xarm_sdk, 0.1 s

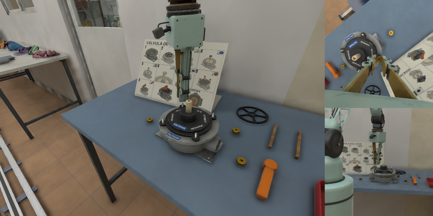R 699 -226 144, 0 0 -100, 67 74 0, 22. Base. Camera 276 -490 406, 64 55 -54, 62 -78 -6
arm.set_servo_cartesian([698.5, -226.3, 144.1, 180.0, 0.3, 137.9])
arm.set_gripper_position(106)
base.move(0.0, 0.0, 0.0)

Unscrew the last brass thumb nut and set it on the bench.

arm.set_servo_cartesian([699.1, -217.7, 158.1, 180.0, 0.3, 120.4])
arm.set_gripper_position(59)
base.move(0.0, 0.1, 0.0)
